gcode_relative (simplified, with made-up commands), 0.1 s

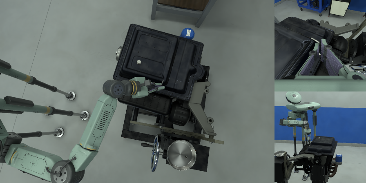R 393 731 1026, 33 74 -58, 91 -41 0, 4. Camera 476 552 1885, -14 9 -99, 56 83 0

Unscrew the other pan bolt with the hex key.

G91 G1 X-1.1 Y1.0 Z0.4 A0.0 B0.1 C-10.5 S0.0
